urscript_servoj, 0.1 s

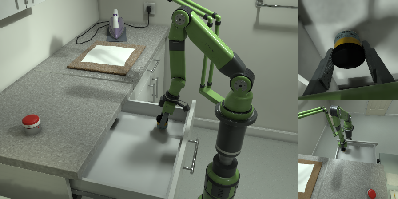R joints 54 45 141 -7 -25 1, 203 -243 35, 22 -16 -96, 58 81 0, 53. Camera 784 638 844, -42 -73 -54, -87 50 0
servoj([0.9409, 0.7888, 2.4523, -0.1309, -0.4345, 0.0236])
rq_move(124)

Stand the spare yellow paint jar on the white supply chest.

servoj([0.9287, 0.7214, 2.4692, -0.1281, -0.3790, 0.0252])
rq_move(148)
